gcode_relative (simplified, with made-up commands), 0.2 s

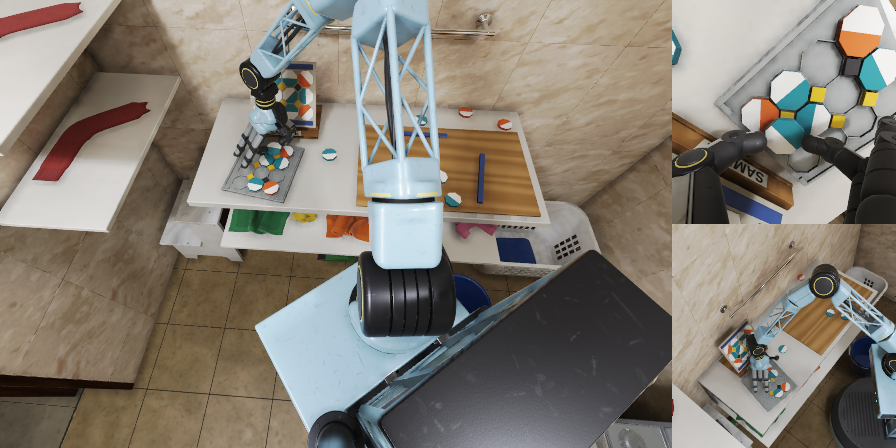R 737 -61 42, -1 6 -100, -1 100 6, 41, tips 0 -33 158, 30 120 161, 0 31 161, -30 119 162. Camera -5 168 853, 40 -26 -88, -55 -84 0

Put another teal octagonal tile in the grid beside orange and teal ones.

G91 G1 X11.4 Y4.2 Z-3.7 A0.3 B-0.3 C-1.2 S26.3
